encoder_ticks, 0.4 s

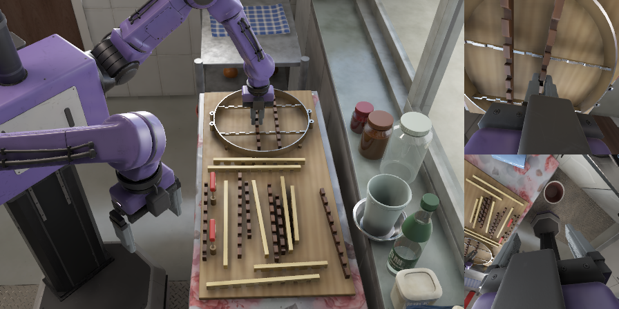R joints 132 6 62 60 98 116 -173, 538 -16 392, 0 0 -100, 0 -100 0, 94. L joints 150 37 -53 109 19 -29 -109, 251 606 45, 0 0 -100, -71 -70 0, 14. Torso joints 768. Base. Camera 971 -264 1074, -48 50 -73, 73 68 -1
3548,2112,2751,2731,3167,3363,81,94,3753,2466,1447,3288,2261,1715,807,14,768,0,0,2048

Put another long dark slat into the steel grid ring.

3547,2114,2750,2730,3166,3363,79,94,3753,2459,1448,3292,2262,1714,810,14,768,0,0,2048
